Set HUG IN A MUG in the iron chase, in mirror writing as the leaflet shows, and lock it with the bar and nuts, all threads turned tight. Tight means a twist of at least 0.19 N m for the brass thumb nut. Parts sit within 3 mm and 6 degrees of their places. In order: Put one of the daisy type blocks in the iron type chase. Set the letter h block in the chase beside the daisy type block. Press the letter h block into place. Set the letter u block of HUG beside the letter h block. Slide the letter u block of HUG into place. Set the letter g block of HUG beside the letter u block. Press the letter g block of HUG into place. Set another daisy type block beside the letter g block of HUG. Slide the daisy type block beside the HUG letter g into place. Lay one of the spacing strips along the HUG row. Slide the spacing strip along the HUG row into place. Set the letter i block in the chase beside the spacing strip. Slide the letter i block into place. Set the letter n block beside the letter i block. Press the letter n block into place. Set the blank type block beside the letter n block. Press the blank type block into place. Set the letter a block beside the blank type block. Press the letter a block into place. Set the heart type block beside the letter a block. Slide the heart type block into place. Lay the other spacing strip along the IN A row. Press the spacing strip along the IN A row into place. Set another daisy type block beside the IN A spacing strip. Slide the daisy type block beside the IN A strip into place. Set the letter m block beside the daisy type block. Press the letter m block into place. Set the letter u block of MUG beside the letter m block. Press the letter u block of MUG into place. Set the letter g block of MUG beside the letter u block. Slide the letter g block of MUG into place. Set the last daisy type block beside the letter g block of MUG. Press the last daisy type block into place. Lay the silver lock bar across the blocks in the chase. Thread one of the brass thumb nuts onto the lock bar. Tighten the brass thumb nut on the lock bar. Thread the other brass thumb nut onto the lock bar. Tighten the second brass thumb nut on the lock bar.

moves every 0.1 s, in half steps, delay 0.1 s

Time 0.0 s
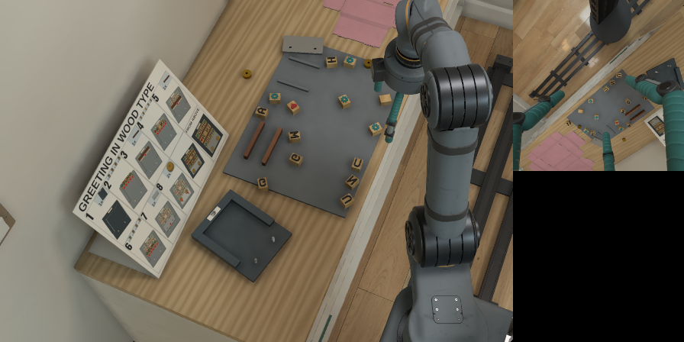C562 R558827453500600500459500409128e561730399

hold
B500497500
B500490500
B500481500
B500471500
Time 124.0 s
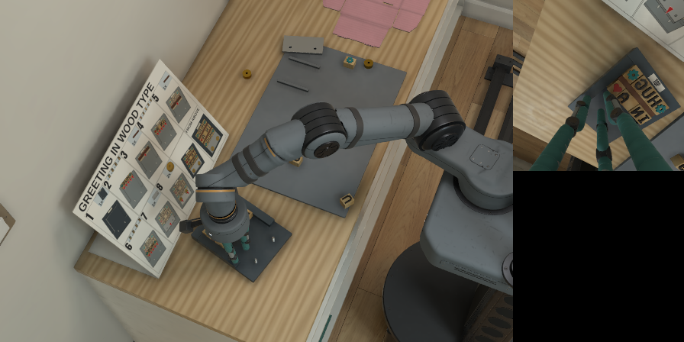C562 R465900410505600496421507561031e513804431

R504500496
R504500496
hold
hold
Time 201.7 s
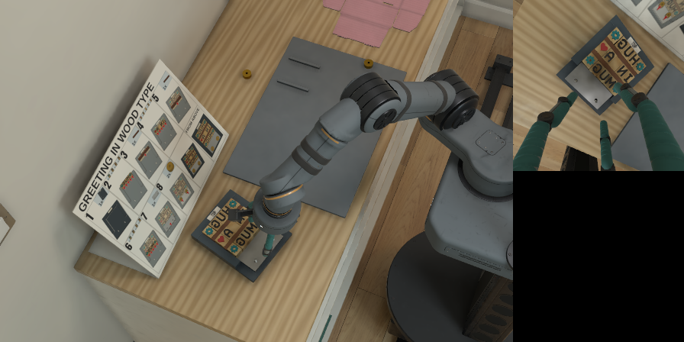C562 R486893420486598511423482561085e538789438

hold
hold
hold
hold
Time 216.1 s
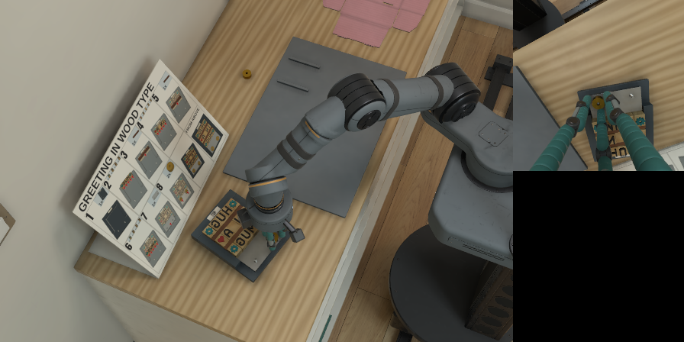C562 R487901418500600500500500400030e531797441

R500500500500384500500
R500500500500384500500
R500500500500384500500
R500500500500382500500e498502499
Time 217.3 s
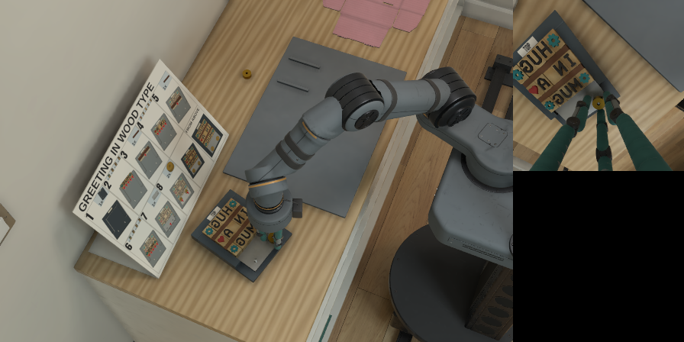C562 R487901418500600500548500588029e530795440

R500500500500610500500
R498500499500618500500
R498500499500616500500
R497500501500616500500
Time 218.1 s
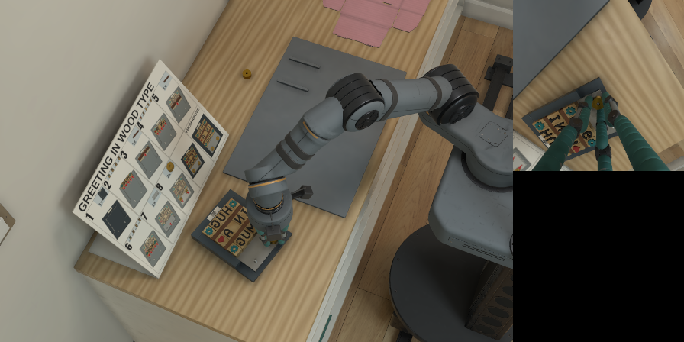C562 R487902418500600500587500451023e530796441

R497500501499616502500
R499500502500616500500
R499500502500616500500
R499500502500616500500
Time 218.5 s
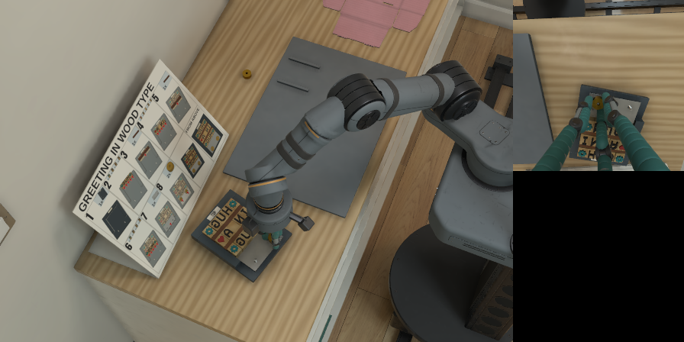C562 R487902418500600500517500401023e531797441

R499500502502616501500
R499500502502616501500
R499500502500616500500
R500500500500616500500e506512505
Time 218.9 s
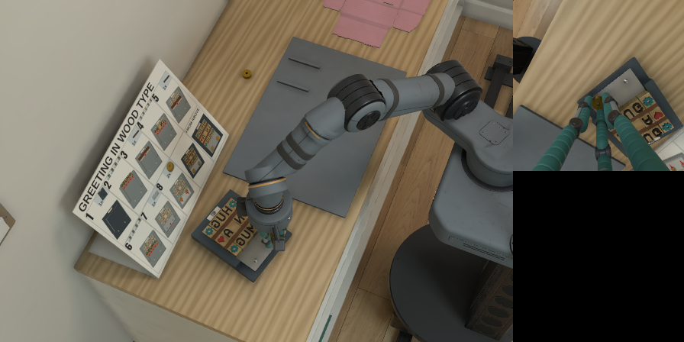C562 R487902418500600500434500425023e531798441

R500500500500616500500
R500500500500616500500
R500500500500616500500
R500500500500616500500
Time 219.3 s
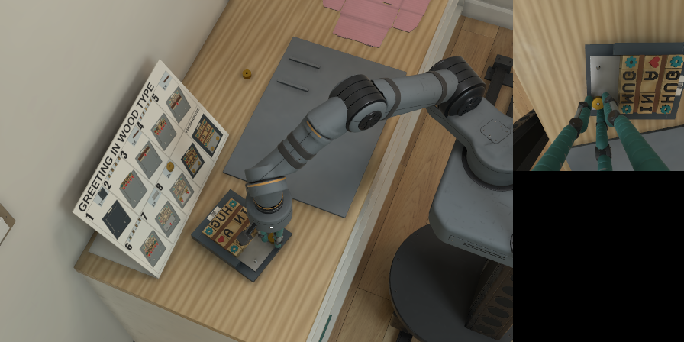C562 R487902418500600500400500504023e532800442

R500500500500616500500
R500500500500608500500
R500500500500568500500
hold
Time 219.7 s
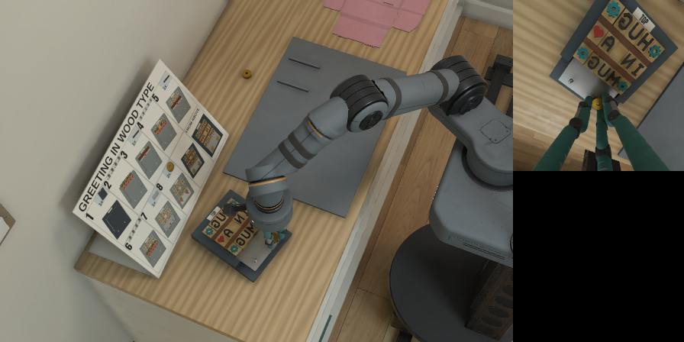C562 R487902418500600500438500578023e533800443

hold
hold
R498500499500450500506
R498500499500400500500
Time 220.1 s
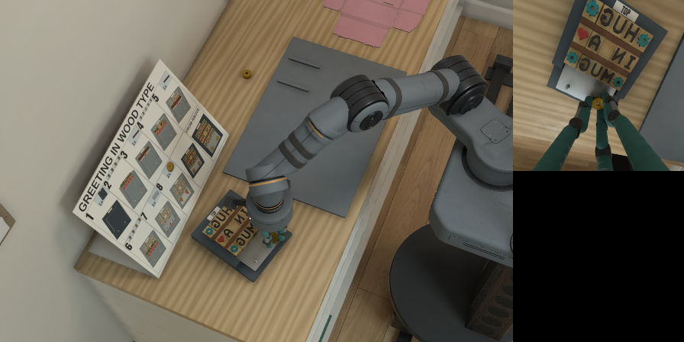C562 R487902418500600500446500584023e533800443

R500500500500384500500
R502502501500384500500
R500500500500384500500
R500500500500384500500
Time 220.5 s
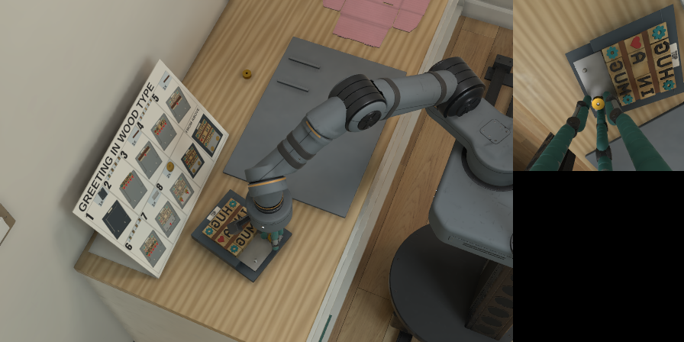C562 R487902418500600500402500519029e532799442

R500500500500384500500
R500500500500382500500
R500500500500382500500e504500502
R500500500500384500500
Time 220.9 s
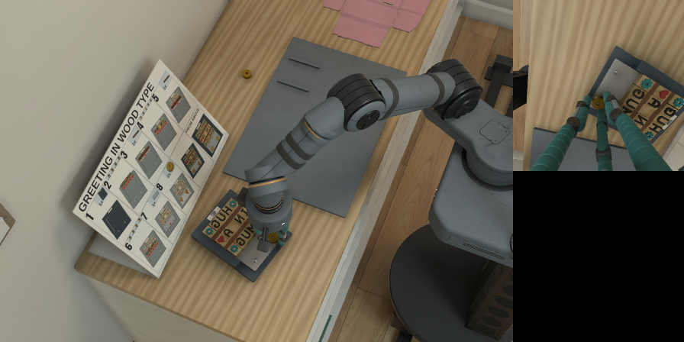C562 R487902418500600500424500435029e531797441

R500500500500384500500
R500500500500384500500
R500500500500384500500
R500500500500384500500
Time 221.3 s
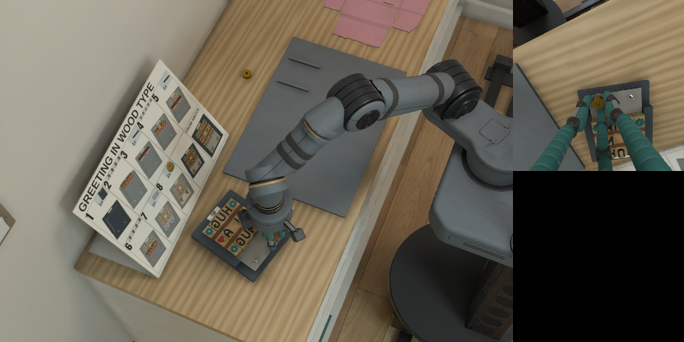C562 R487902418500600500503500400029e531797441

R500500500500384500500
R500500500500384500500
R500500500500382500500
R500500500500384500500e498500499
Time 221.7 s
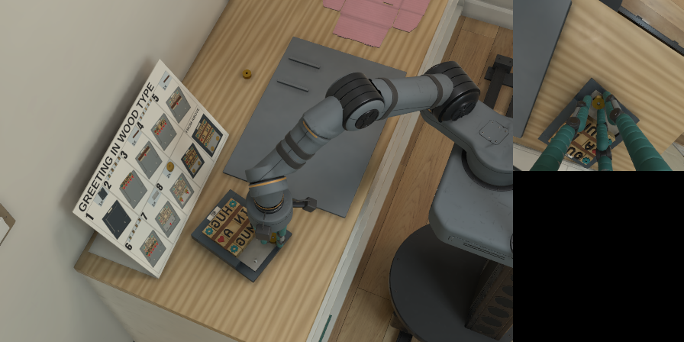C562 R487902418500600500580500440029e530795441

R500500500500384500500
R500500500500384500500
R500500500500384500500
R500500500502384501500
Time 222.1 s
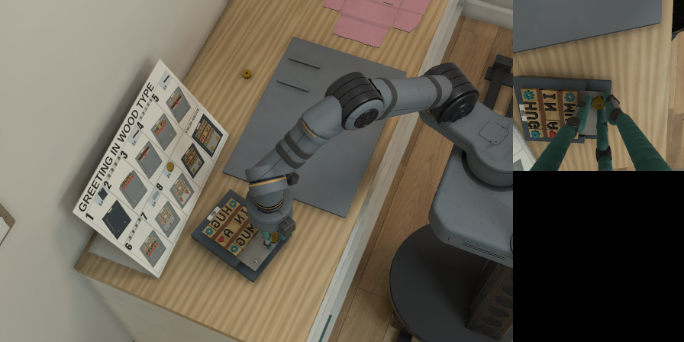C562 R487902418500600500597500525029e530795441

R500500500502382501500
R501500498500398500492e502504501
R500500500500482500500
R499500502500572500500
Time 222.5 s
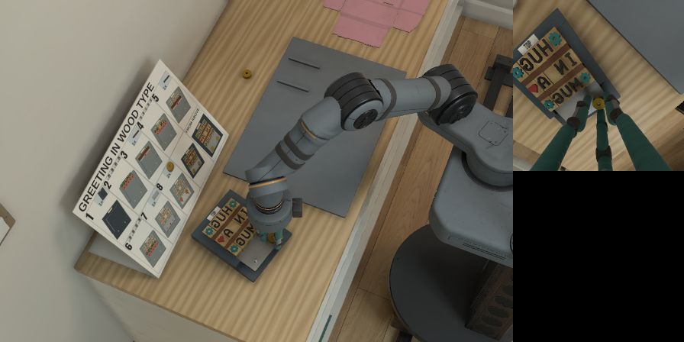C562 R487902418500600500545500589028e530794440

R500500500500610500500
R500500500500618500500
R500500500500618500500
R500500500500616500500
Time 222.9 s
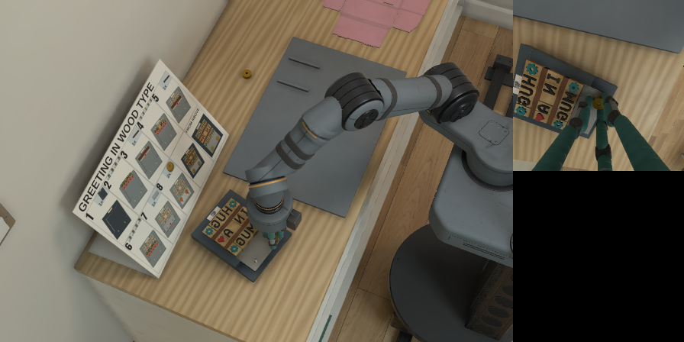C562 R487902418500600500592500540023e530795440

R500500500500616500500e504510504
R500500500500616500500
R500500500498618499500
R498500499498618499500
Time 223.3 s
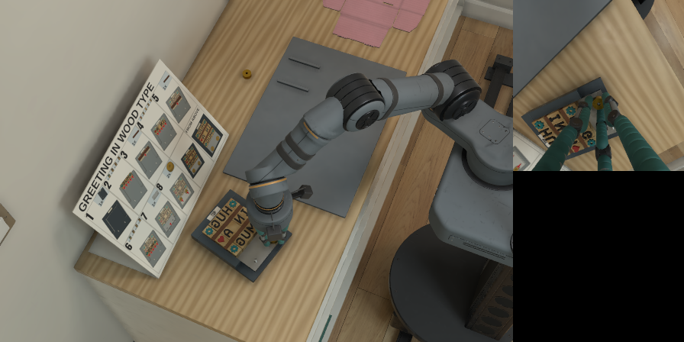C562 R487902418500600501589501454023e531796441

R498500499500616500500
R498500499500616500500
R498500499500616500500
R498500499500616500500
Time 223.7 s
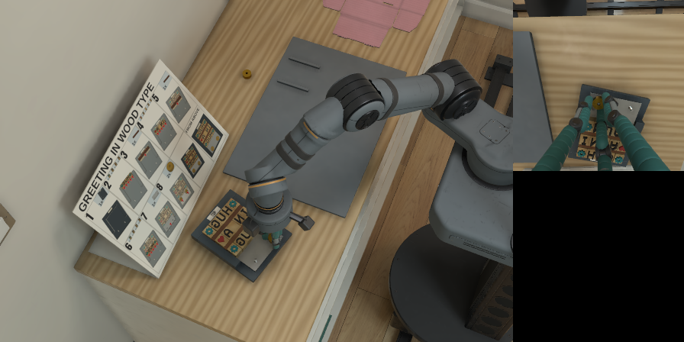C562 R487902418500600500519500402023e530797441

R498500499499616502500
R498500499499616502500e508508506
R498500499500618500500
R498500499500618500500
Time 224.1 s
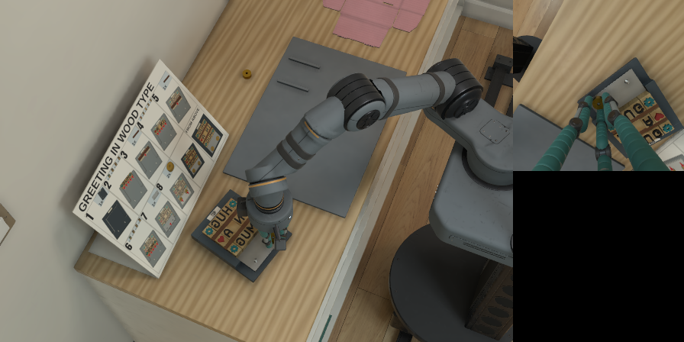C562 R487902418500600500436500424023e531798442

R497500501500616500500
R497500501500616500500
R497500501502616501500
R497500501502616501500
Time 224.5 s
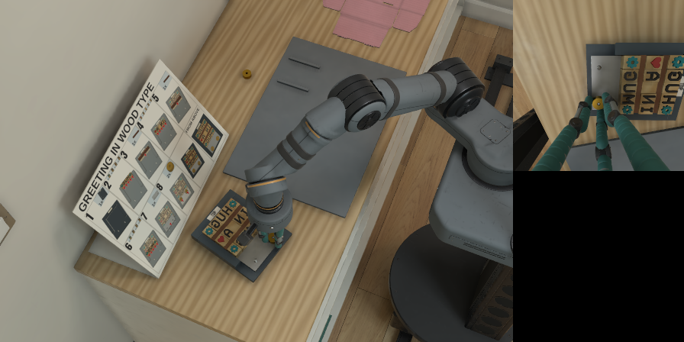C562 R487902418500600500400500503023e531799442

R497500501500616500500e504508505
R499500502500608500500
R499500502500568500500
R499500502500524500500
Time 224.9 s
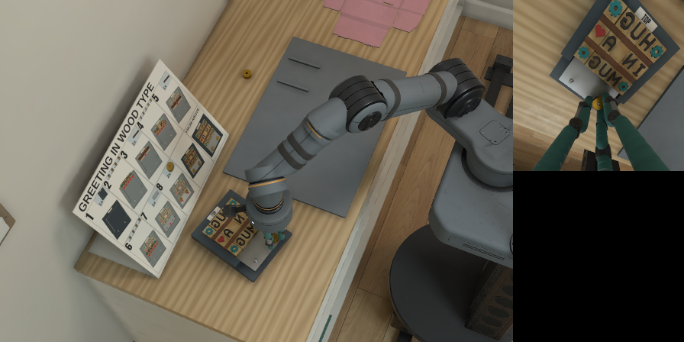C562 R487902418500600500437500578023e532800442

hold
hold
R500500500500450500506
R500500500500400500500
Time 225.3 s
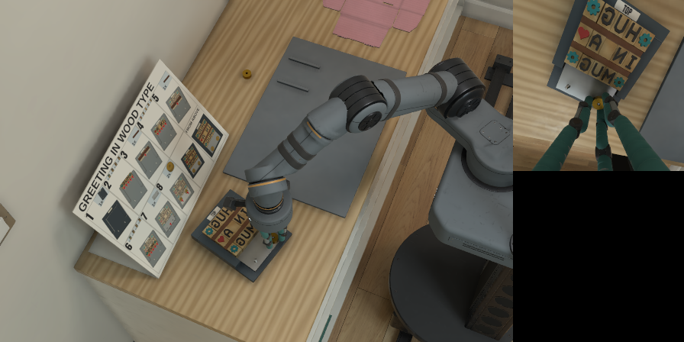C562 R487902418500600500446500584023e532800442

R500500500499384502500
R502500501499382502500
R502500501500382500500
R500502500500384500500
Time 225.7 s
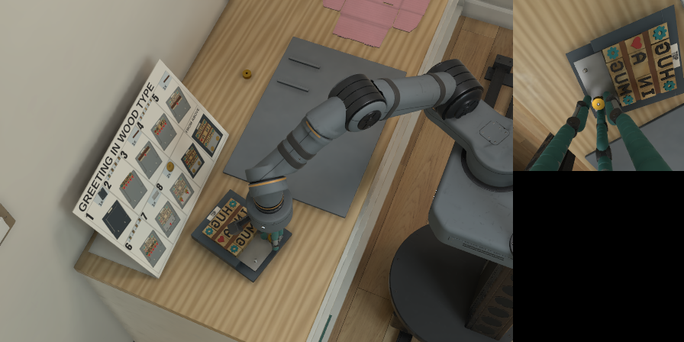C562 R487902418500600500402500518029e532798442

R498500499500384500500
R500500500500384500500
R501500498500382500500
R500500500500384500500e502502501
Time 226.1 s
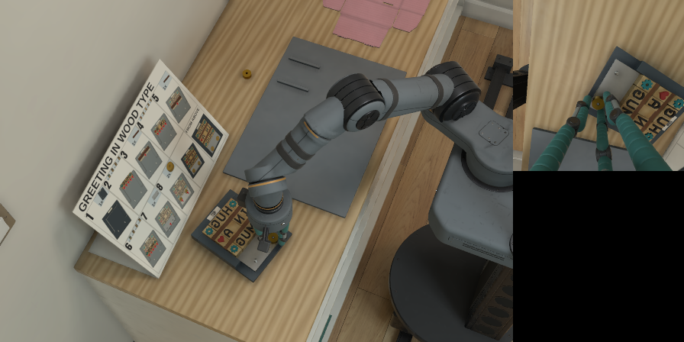C562 R487902418500600500425500434029e531797441

R500500500500384500500
R502500501500384500500
R500500500500384500500
R500500500500382500500
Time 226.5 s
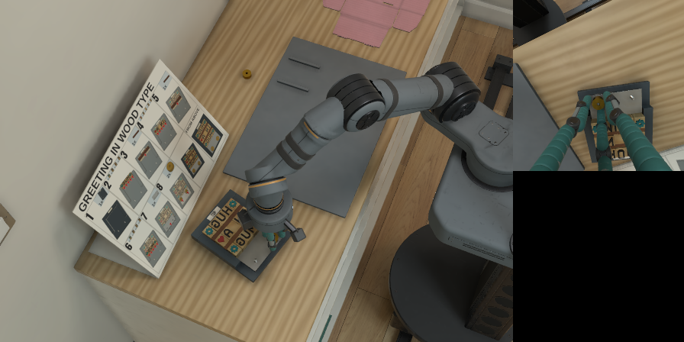C562 R487902418500600500504500400029e531797441

R500500500500382500500
R500500500500384500500
R500500500500384500500
R498500499500384500500
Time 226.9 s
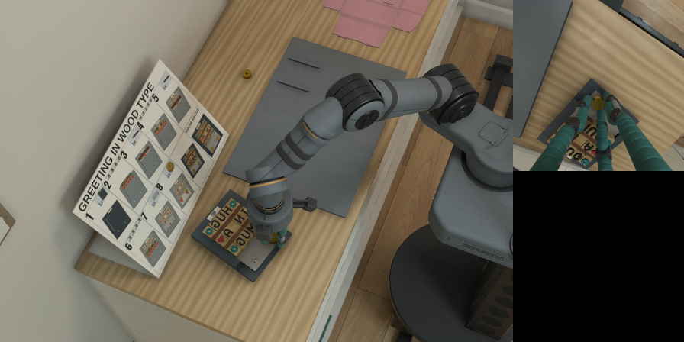C562 R487902418500600500581500441029e530796441

R499500502500384500500
R499500502500384500500e501504503
R500500500500382500500
R502500501500382500500
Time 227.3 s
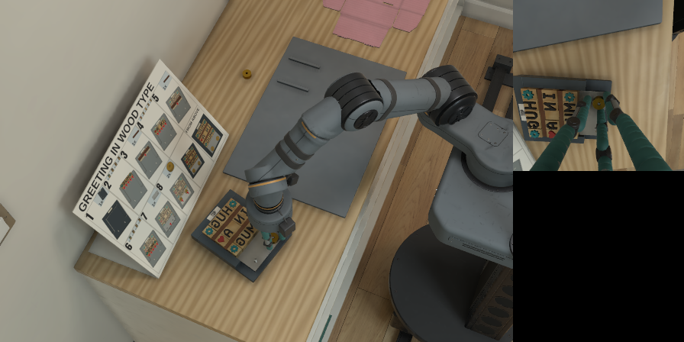C562 R486902418500600500597500526029e530795441

R500500500500384500500
R500502500500400500492
R500500500500482500500
R500500500500572500500
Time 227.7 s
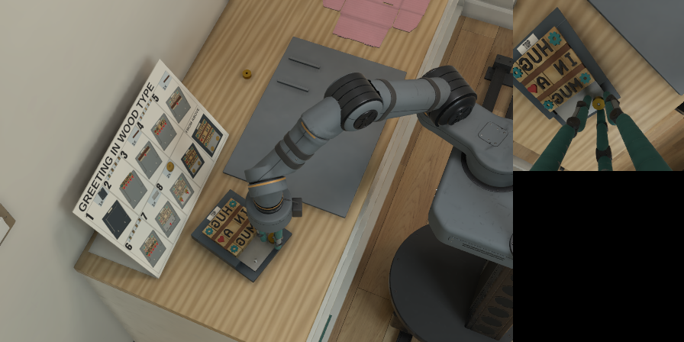C562 R487902418500600500544500590029e530795440

R498500499502612501500
R498500499502618501500
R498500499500616500500e504506504
R500500500500616500500
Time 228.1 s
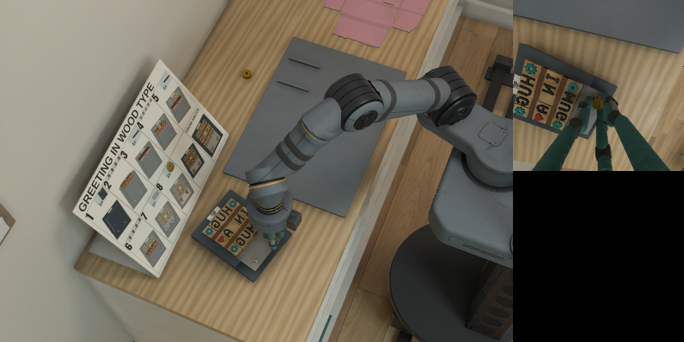C562 R487902418500600501592500540024e530795440

R500500500500618500500
R500500500500618500500
R500500500500616500500
R500500500500616500500
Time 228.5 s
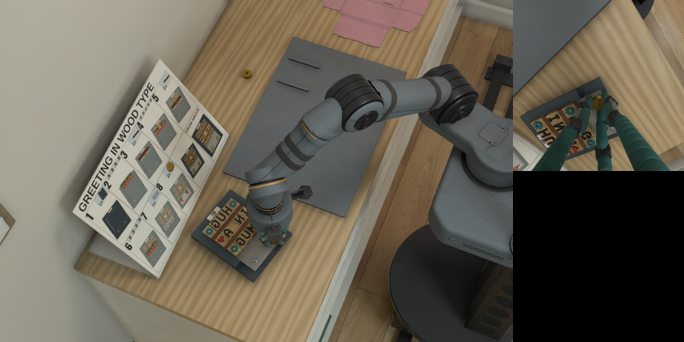C562 R487902418500600501589500454023e530796440

R500498500500618500500e504504504
R500498500500618500500
R500498500500616500500
R500498500500616500500
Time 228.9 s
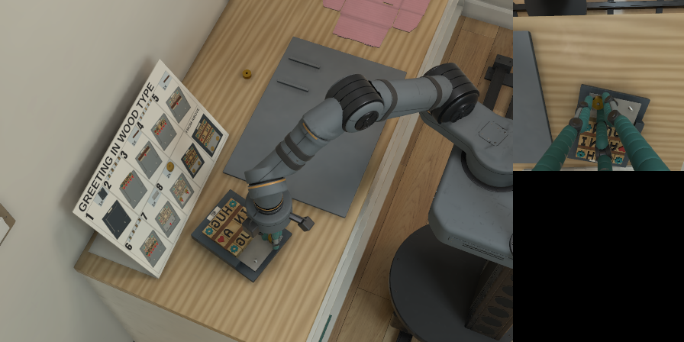C562 R487902418500600500519500402023e530797441

R501498498500616500500e508508506
R501498498500616500500
R501498498500616500500
R501498498500618500500
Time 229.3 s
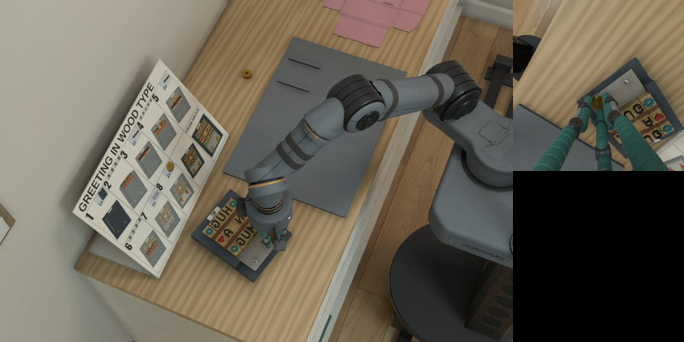C562 R487902418500600500436500423023e531798441

R501498498500618500500
R501498498500616500500
R501498498500616500500
R501498498500618500500
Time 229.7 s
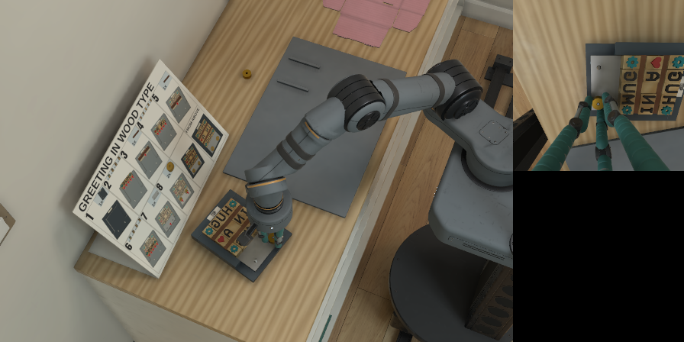C562 R487902418500600500400500502023e531799442

R501498498500618500500
R501498498500608500500e504508502
R499498497500566500500
R499498497500522500500
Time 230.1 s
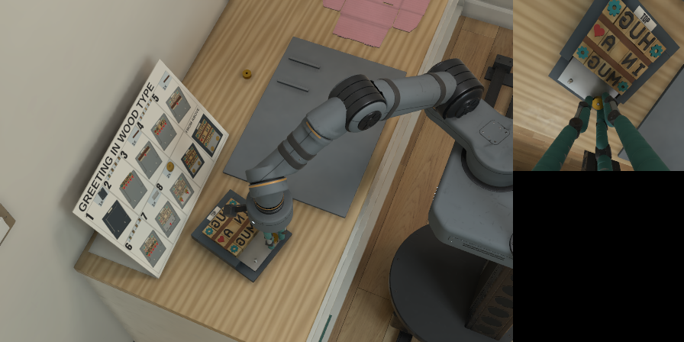C562 R487902418500600500438500578023e532799442

hold
hold
R500498500500450500506
R500498500500400500500
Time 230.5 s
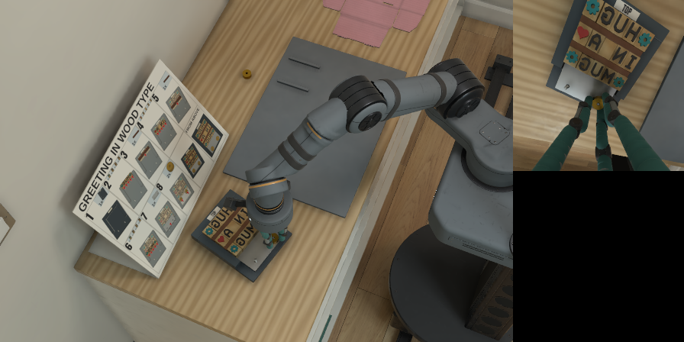C562 R487902418500600500446500584023e532800442

R500498500500382500500
R502500501500382500500
R501500503498384499500
R499500502498384499500
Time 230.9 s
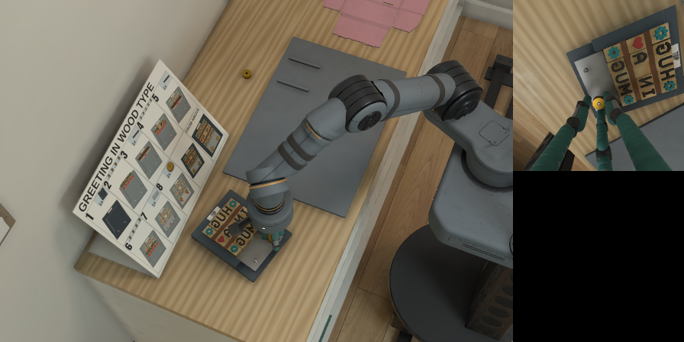C562 R487902418500600501402500517030e532798441

R500500500500384500500
R500500500500384500500e498502499
R500500500500384500500
R499502502500384500500
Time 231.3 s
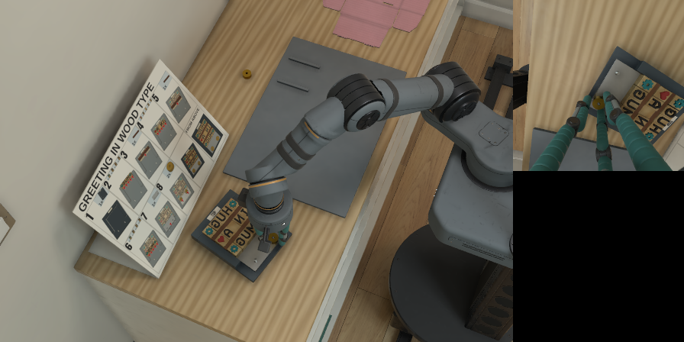C562 R487902418500600500425500434030e531797441

R500500500500382500500
R500500500500382500500
R500500500500384500500
R500500500500384500500
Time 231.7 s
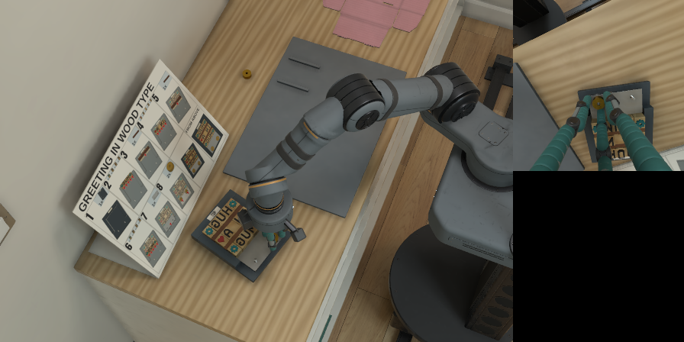C562 R487902418500600500504500400030e531796441

R500500500500384500500
R500500500500384500500e500500500
R500500500500382500500
R500500500500382500500
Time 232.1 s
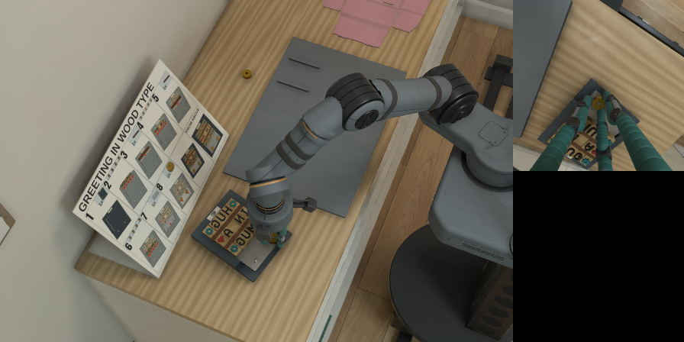C562 R487902418500600500580500440030e530796441

R498500499500384500500
R500500500500384500500
R500500500500384500500
R498500499500384500500
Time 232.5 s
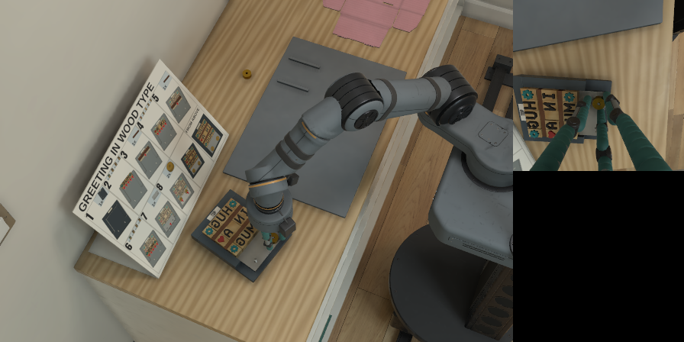C562 R487902418500600500597500526030e530795440

R498500499500384500500e498502499
R500500500500398500492
R502500501502478501500
R500500500502564501500
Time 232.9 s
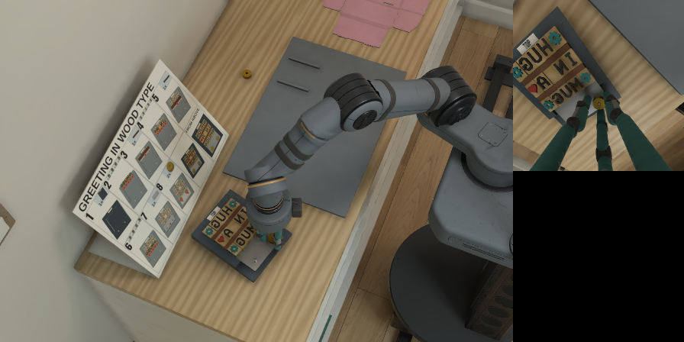C562 R487902418500600500544500590030e530795440

R500500500500602500500
R500500500500606500500e504506504
R499500502500606500500
R502500501500608500500
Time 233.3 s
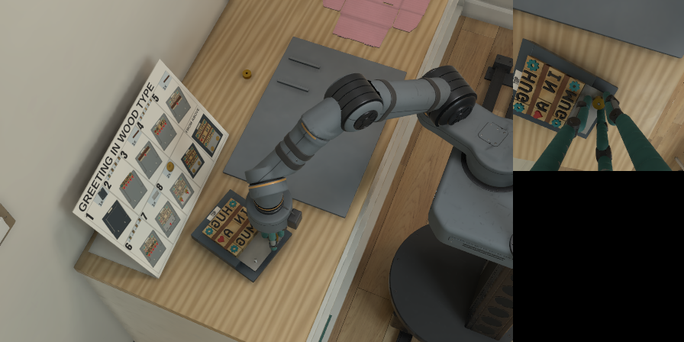C562 R486902418500600501589500546026e530795440

R500500500500608500500
R500500500500608500500
R500500500500606500500
R500500500500606500500
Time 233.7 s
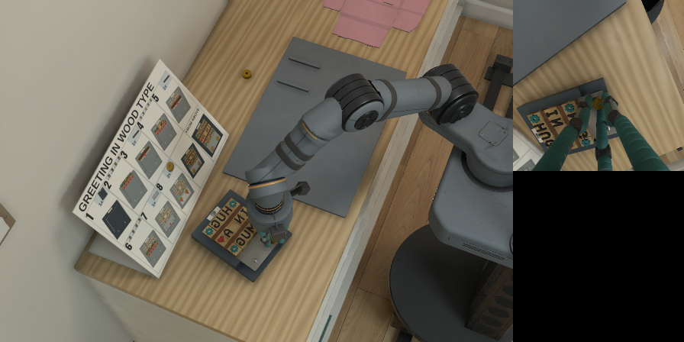C562 R487902418500600501594500466023e530796440

R500500500499608502500
R500500500499608502500e506506505
R500500500500608500500
R500500500498608499500
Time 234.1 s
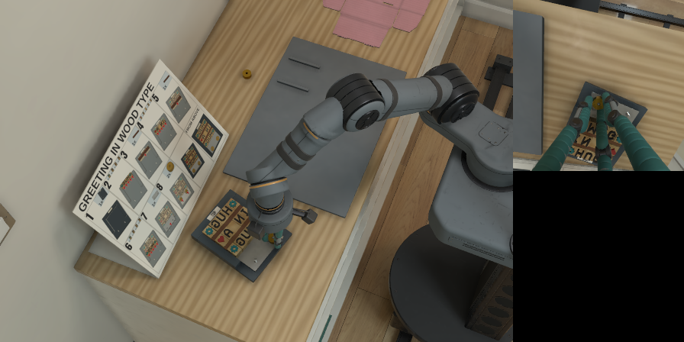C562 R487902418500600501539501408023e531796441

R499500502500606500500
R499500502500606500500
R499500502500608500500
R499500502500608500500e503506504
